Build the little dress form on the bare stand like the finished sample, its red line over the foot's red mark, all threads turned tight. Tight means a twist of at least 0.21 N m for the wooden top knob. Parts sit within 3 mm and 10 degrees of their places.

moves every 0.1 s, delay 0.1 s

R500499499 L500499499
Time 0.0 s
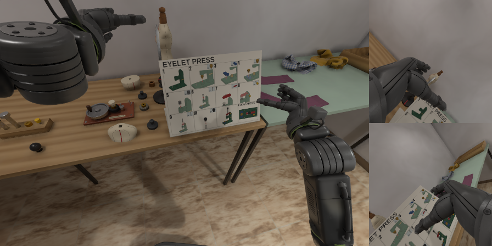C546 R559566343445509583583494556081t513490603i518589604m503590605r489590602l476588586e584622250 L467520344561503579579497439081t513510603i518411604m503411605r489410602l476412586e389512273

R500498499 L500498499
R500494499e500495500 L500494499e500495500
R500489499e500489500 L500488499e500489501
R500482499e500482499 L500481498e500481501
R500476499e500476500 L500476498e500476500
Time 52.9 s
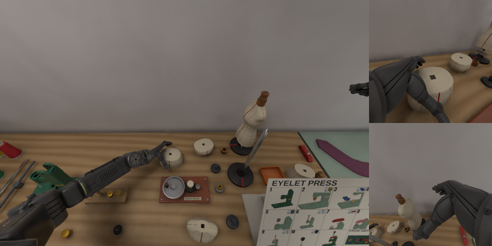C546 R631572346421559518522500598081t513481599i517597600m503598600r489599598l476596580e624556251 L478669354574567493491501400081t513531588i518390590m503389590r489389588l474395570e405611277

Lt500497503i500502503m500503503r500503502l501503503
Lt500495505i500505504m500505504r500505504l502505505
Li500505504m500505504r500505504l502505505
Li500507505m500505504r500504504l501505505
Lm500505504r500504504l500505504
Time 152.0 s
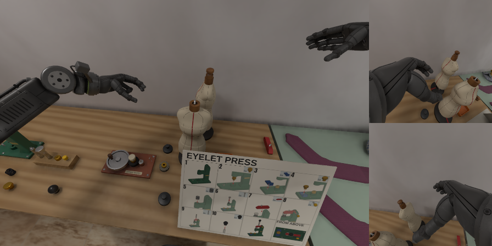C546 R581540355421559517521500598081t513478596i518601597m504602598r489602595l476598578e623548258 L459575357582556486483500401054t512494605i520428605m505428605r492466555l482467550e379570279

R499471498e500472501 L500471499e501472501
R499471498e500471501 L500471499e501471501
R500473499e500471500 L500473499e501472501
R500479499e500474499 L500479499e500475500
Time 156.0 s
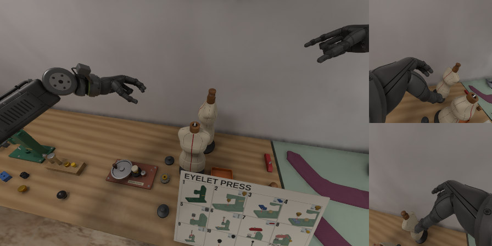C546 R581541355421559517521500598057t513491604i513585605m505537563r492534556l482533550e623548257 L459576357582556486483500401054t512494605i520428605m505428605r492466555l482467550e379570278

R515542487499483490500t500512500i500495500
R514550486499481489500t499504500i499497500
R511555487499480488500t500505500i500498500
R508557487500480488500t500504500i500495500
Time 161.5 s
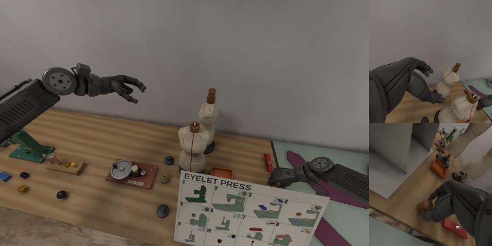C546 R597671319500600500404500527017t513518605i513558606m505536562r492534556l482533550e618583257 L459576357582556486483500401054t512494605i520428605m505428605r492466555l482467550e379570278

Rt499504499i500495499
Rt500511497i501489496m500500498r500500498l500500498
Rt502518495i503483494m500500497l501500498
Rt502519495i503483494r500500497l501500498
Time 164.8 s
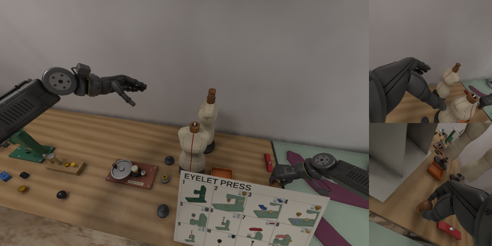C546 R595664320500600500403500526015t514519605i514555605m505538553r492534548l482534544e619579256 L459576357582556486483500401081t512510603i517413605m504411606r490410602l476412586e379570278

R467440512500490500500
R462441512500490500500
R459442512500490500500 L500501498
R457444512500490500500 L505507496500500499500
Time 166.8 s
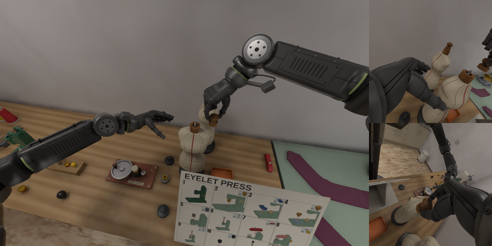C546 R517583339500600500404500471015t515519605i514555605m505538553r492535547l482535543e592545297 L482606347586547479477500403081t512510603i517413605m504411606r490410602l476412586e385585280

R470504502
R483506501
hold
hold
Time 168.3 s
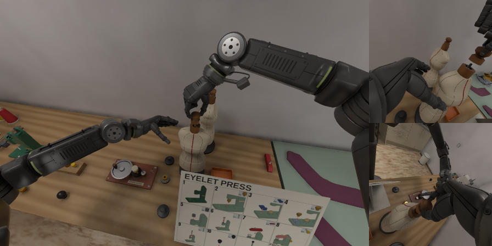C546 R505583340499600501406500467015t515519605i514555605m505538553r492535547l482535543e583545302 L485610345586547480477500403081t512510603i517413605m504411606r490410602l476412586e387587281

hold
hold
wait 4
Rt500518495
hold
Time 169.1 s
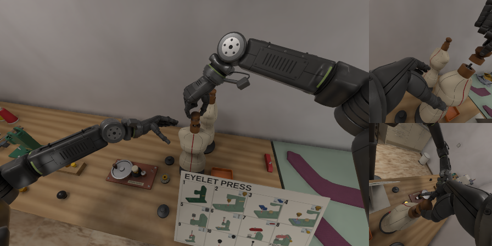C546 R505583340499600501406500467015t515520604i514555605m505538553r491536547l482535543e583545302 L485610345586547480477500403081t512510603i517413605m504411606r490410602l476412586e387587281

hold
hold
hold
hold
hold
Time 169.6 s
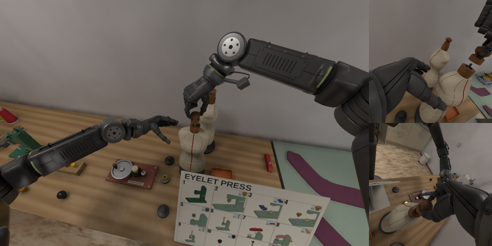C546 R505583340499600501406500467015t514520604i514555605m505538553r491536547l482535543e583545302 L485610345586547480477500403081t512510603i517413605m504411606r490410602l476412586e387587281

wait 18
R501500499
R502501500500500501500
R502502500
R502503500501500501500
R501503499
R501503499
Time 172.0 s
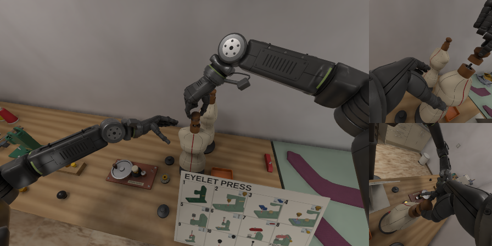C546 R505584340498600501406499467015t514520604i514555605m505538553r491536547l482535543e583546302 L485610345586547480477500403081t512510603i517413605m504411606r490410602l476412586e387587280

R501503498
R501503498
R501504498
hold
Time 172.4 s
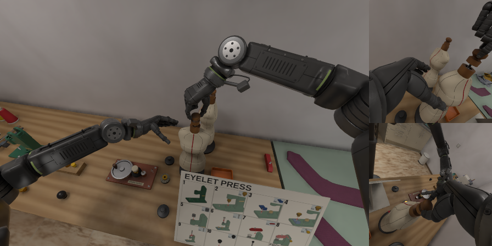C546 R505585340498600502406499467015t514520604i514555605m505538553r491536547l482535543e584546302 L485610345586547480477500403081t512510603i517413605m504411606r490410602l476412586e387587281

R501503499
R500503499
R500504499
R500504498
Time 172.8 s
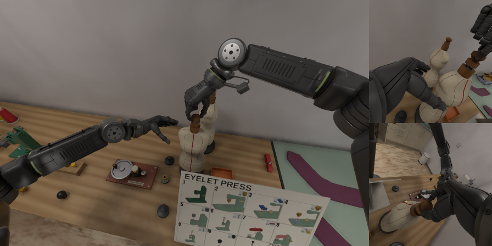C546 R505586340498600502406499467015t514520604i514555605m505538553r491536547l482535543e584547302 L485610345586547480477500403081t512510603i517413605m504411606r490410602l476412586e387587281

hold
hold
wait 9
L501502499
L501516499
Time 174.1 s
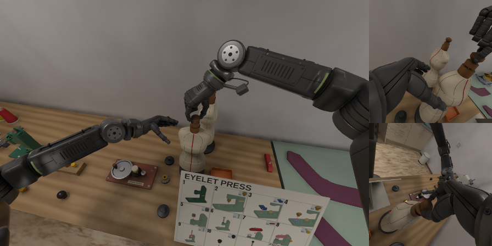C546 R505587340498600502406499467015t514519604i514555605m505538553r491536547l482535543e584547302 L485610345586547480477500403081t512510603i517413605m504411606r490410602l476412586e387587281

L504532498
L510546496
L519552494
L530548492
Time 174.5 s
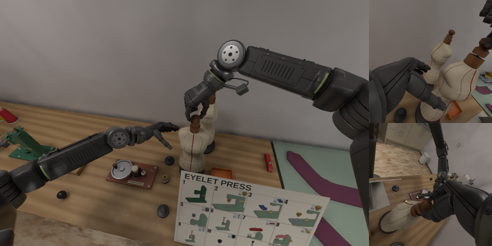C546 R505587340498600502406499467015t514519604i514555605m505538553r491536547l482535543e584547302 L487620345586547479477500403081t512510603i517413605m504410606r490410602l476412586e389591280

L538539490
L539525489
L536513490
L529505492
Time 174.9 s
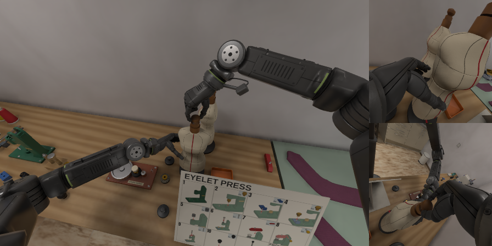C546 R505587340498600502406499467015t514520604i514555605m505538553r491536547l482535543e583547302 L500633342586547479477500403081t512510603i517413605m504410606r490410602l476412586e399602282

L522502494
L513500496
Rt503518495
hold
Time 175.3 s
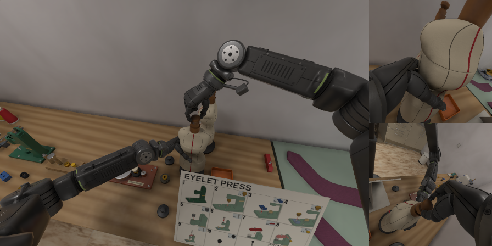C546 R505587340498600502406499467015t514520604i514555605m505538553r491536547l482535543e583547302 L505634341586547480477500403081t512510603i517413605m504410606r490410602l476412586e403605282

L501499498500501500500
hold
hold
hold
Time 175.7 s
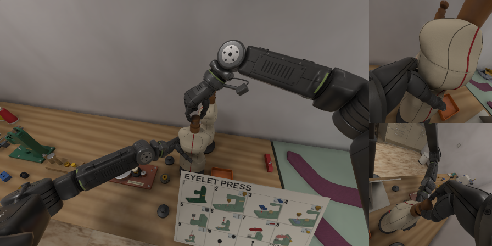C546 R505587340498600502406499467015t514519604i514555605m505538553r491536547l482535543e584547302 L505634340586547479476500403081t512510603i517413605m504410606r490410602l476412586e403605282

Lt501500500
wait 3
Lt500491502i500504501m500504500r500505500l500503502
Lt500490502i500505501m500505500
Li500502500r500504500l500504502
Lt500495500i501496499m500504500r500504500l500504502
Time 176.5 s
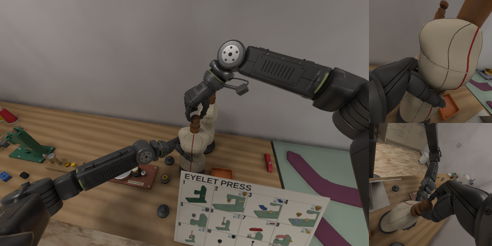C546 R505587340498600502406499467015t514519604i514555605m505538553r491536547l482535543e584547302 L505634340586547479476500403076t513504604i517417606m504414606r490414602l476414587e403605282

Lt500496500m499504500r500504500
Lt500497500m499504500r500504500
Lt500496500m500505500r500504500l500501501
Lt500496500i500499500m500505500r500504500l500502501
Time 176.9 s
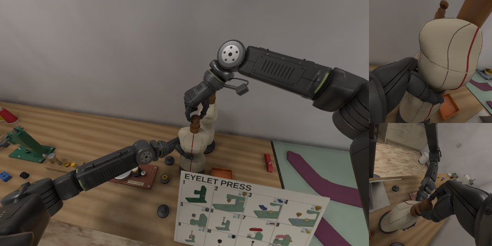C546 R505587340498600502406499467015t514519604i514555605m505538553r491536547l482535543e584547302 L505634340586547479476500403070t513499605i518414605m503418605r490418602l476418589e403605282

Lt500496500m500505500r500504500l501503501
Lt500496500m500505500r500505500l501504502
Lt500501500m500505500r500505500l500505502
Lm500505500r499500500l500505501
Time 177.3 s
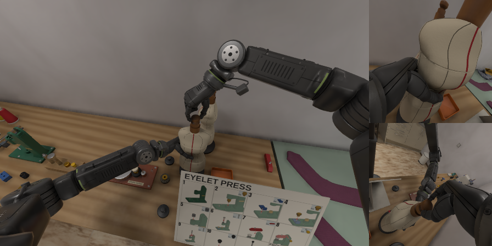C546 R505587340498600502406499467015t514519604i514555605m505538553r491536547l482535543e584547302 L505634340586547479476500403064t513496605i518414605m503425605r490423602l477423591e403605282

Lt500496500i500501500m500501500l500499500
Lt501484499i499507501m500503499r500502500
Lt501474497i499511502m500506499
Lt502472496i500510502m500509499r501504500
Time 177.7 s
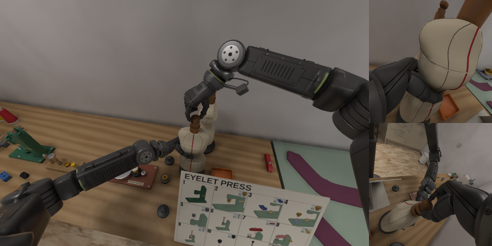C546 R505587340498600502406499467015t514519604i514555605m505538553r491536547l482535543e584547302 L505634340586547479476500403060t513494604i517418606m503426605r489424602l477423591e403605282

Lt502471495m500510498r500504500l500501500
Lm500509499r500504500
hold
Rt501518495 Lr500505500
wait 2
R501501499500508501500
R501501499500516501500e509494495
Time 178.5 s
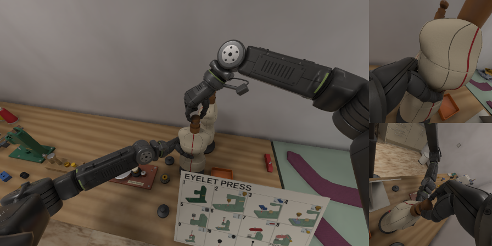C546 R505587340498600502406499467015t514519604i514555605m505538553r491536547l482535543e584547302 L505634340586547479476500403058t513494605i517421607m503427605r489425602l477424591e403605282

R501501499500522500500
R501501499500524500500
R500501499500525500500
R501501499500525500500
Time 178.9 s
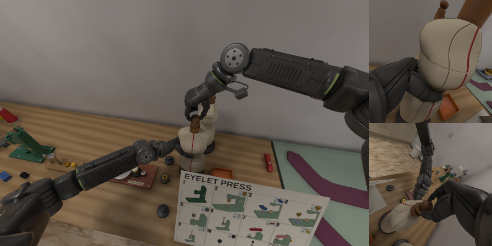C546 R505587340499600502401499486015t513519604i514555605m505538553r491536547l482535543e587545300 L505634340586547479476500403057t513494605i517421607m503427605r489425602l477424591e403605282

R501501499500525501500
R501501499500525501500e507483492
R501501499500525501500 Lt501471495i501505501
R501501499500525500500
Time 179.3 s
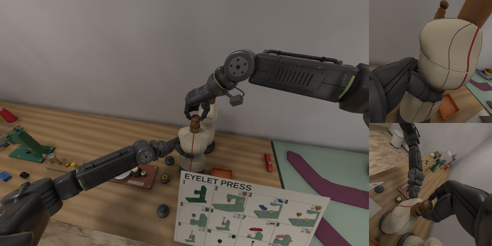C546 R505587341499600502401499514015t513519604i514555605m505538553r491536547l482535543e591541297 L505634340586547479476500403058t513494605i517421607m503427605r489425602l477424591e403605282

R501501499500526500500
R500501499500526500500t504519495
R500501499500526500500
R500501499500525500500
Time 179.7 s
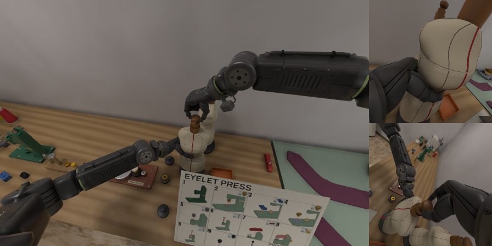C546 R506587341500600502409499542015t513519604i514555605m505538553r491536547l482535543e592534295 L505634340586547479476500403058t513494605i518420607m503427605r489425602l477424591e403605282

R501501499500525500500
R501501499500525501500
R501501499500525501500
R500501498500525500500e488484500
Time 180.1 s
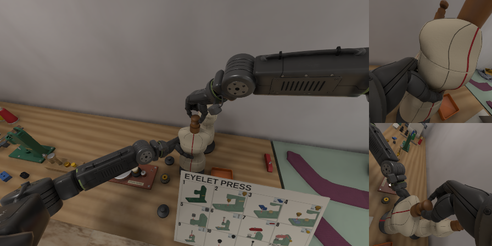C546 R506587341500600502425499566015t514519604i514555605m505538553r491536547l482535543e590528294 L505634340586547479476500403058t513494605i518420607m503427605r489425602l477424591e403605282

R500501498500526500500
R500501498500526500500
R500501499500526500500
R501501499500524500500
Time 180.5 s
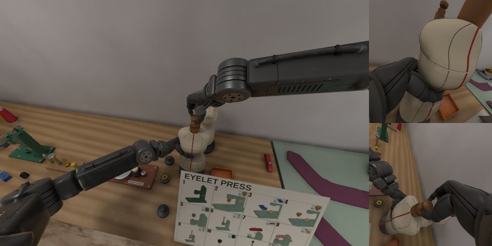C546 R506587341501600502446499584015t513519604i514555605m505538553r491536547l482535543e586523294 L505633340586547479476500403058t513494605i518420607m503427605r489425602l477424591e403605282

R500501499500517500500
hold
R500501498501504500500
hold
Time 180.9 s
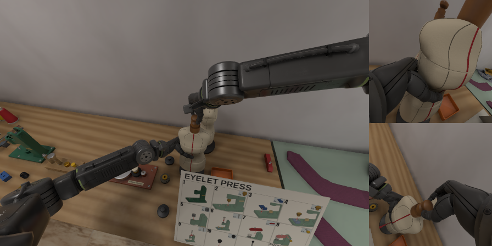C546 R506587341501600501465499594015t513519604i514555605m505538553r491536547l482535543e583522295 L505633340586547479476500403058t513494605i518420607m503427605r489425602l477424591e403605282

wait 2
Lt501472495i501504500
Rt501505499i501495499m500500501r500500501l500500501
Rt500496500i500504500m500500502
Rt498496500i501504500r500499502l500499502
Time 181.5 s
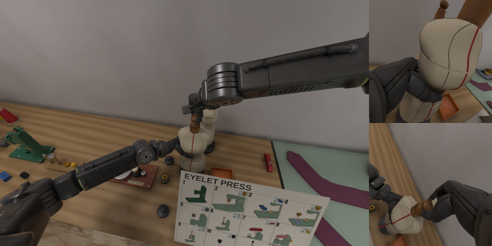C546 R506587341501600502466498594015t513519604i514556605m505538553r491536547l482535543e583521295 L505633340586547479476500403058t512494605i518419607m503427605r489425602l477424591e403605282

Rt494497500i506502500m500500502r500499502
R501499499t488502500i511498500m500500502
Rt486505500i513495500r500500502l501500501
Rt491507500i509494500m500500502
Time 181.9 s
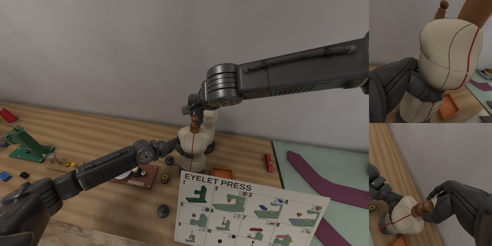C546 R506587341501600502466498594020t507516604i520559606m505538556r491535550l481534545e583521295 L505633340586547479476500403058t513494605i518420607m503427605r489425602l477424591e403605282

Rt499509500i502492499l501500501
Rt506511500i495489498
Rt509512499i493487497r500500501l500500501
Rt510509499i494491497m500500501
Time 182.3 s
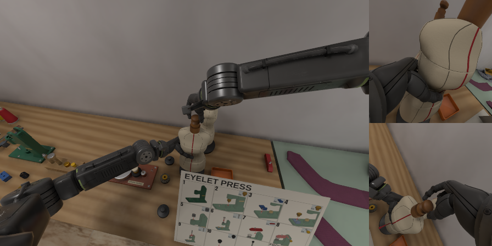C546 R506587341501600502466498594008t499523605i527550605m505538558r491535551l482534546e583521295 L505633340586547479476500403058t512494605i518420607m503427605r489425602l477424591e403605282

Rt510508499i494491497
Rt511508499i493492497
Rt511509498i493492496
Rt512510498i493491496
